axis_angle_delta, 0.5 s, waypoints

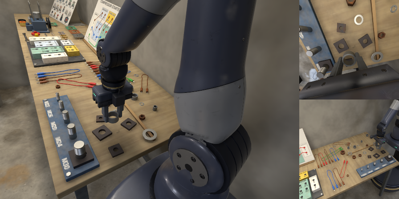R 366 11 98, 2 -1 -100, -7 -100 1, 39. Base. Camera 14 225 483, 55 -59 -59, -65 -75 15

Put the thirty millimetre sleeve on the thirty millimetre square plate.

position: -3.5 12.8 0.6; rotation: 0.26 0.17 0.95 2.4; gripper: 0.0
base: 0.0 0.0 0.0
